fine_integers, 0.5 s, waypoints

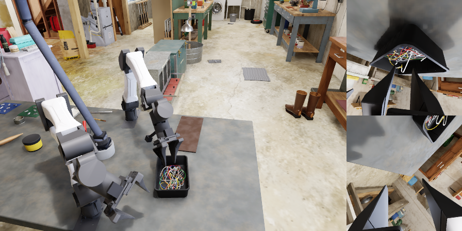R 240 -359 917, 76 -2 -65, 45 74 51, 75. L 304 -126 865, 34 -57 -75, 83 55 -4, 36. Camera 381 -802 1459, -7 86 -50, 100 6 -3
23963,-35908,91727,8411,21399,3652,7500,30355,-12623,86527,11502,21947,-4900,3600

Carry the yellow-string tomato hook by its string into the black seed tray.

23970,-35889,91725,8403,21404,3660,7500,33684,-21313,85373,11593,21911,-4927,3559
